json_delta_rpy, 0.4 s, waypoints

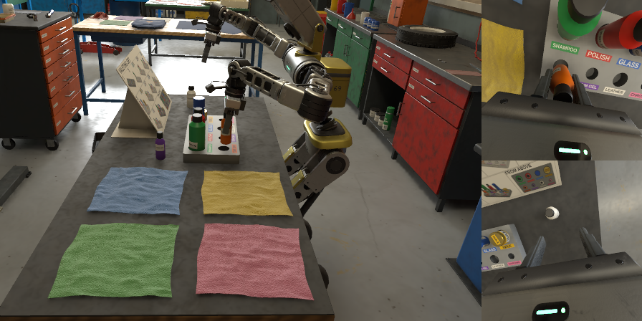R 453 -232 1044, 26 0 -97, 0 -100 0, 66. L 368 312 935, 18 -1 -98, 0 -100 1, 36. Base. Camera 422 1596 1474, -8 -89 -46, -100 6 6

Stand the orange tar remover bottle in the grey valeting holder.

{"right": {"position": {"x": -0.2, "y": 0.1, "z": 0.0}, "rotation": {"roll": 0.3, "pitch": 0.0, "yaw": 0.6}}, "left": {"position": {"x": 3.3, "y": 0.5, "z": -14.5}, "rotation": {"roll": 0.1, "pitch": 0.0, "yaw": 0.0}, "grip": 0.29}, "base": {"forward": -0.1, "left": 0.0, "turn_left": 0.0}}
